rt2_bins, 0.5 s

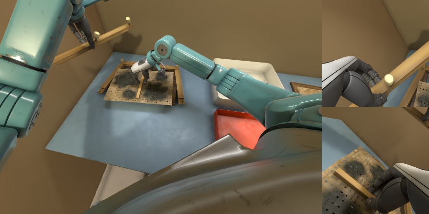R 568 -127 73, 3 6 -100, 57 82 7, 9, tips 15 34 124, 24 57 126, 7 58 125. L 647 20 269, 8 -3 -100, -90 -42 -6, 24, tips 15 -27 124, 24 -66 125, 7 -66 125. Base. Head -26 57. Camera 137 -30 514, 49 -23 -84, -44 -90 0

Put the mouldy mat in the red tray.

0 122 127 131 128 127 130 255 128 128 128 128 128 128 128 128 128 128 128 128 128 128 128 231 128 128 128 128 128 128 128 128 128 128 128 128 128 128
